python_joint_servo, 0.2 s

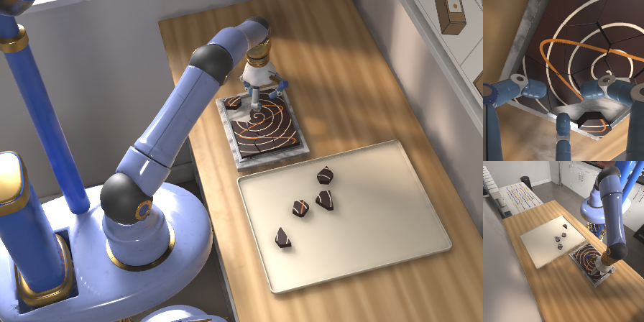R joints -33 60 23 66 -23 59 -121, 476 417 880, -1 -1 -100, -100 1 1, 43, tips 0 -30 133, 25 14 132, -25 14 133. Torso joints 577. Base. Camera 118 -1040 2428, 12 63 -77, 96 -28 -8
arm.servo_j([-0.582, 1.051, 0.394, 1.156, -0.408, 1.024, -2.115])
arm.gripper.move(0.043)
arm.move_thumb(0.000, -0.030, 0.133)
arm.move_index(0.025, 0.014, 0.132)
arm.move_middle(-0.025, 0.014, 0.133)
torso.move(0.577)
base.move(0.000, 0.000, 0.000)

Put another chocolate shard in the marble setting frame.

arm.servo_j([-0.558, 1.007, 0.382, 1.205, -0.386, 1.016, -2.053])
